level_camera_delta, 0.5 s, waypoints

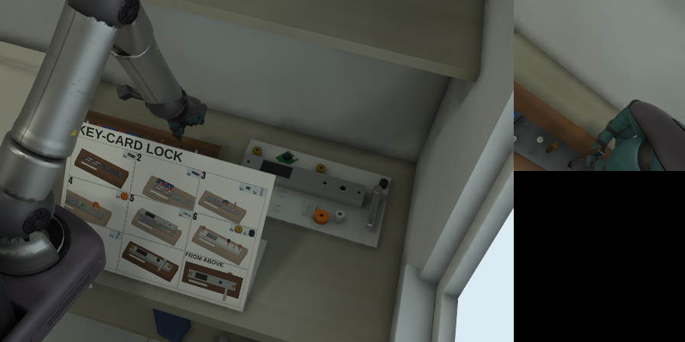R -84 1012 1050, 1 100 4, 27 -4 96, 0, tips 16 37 124, 16 55 126, 6 45 63, -10 43 56, -22 42 50. Base. Camera 1938, 7 73 68, 100 -9 0

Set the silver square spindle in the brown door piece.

R501513500500502500500t502511496i502489496m500500500r500500500l500500500
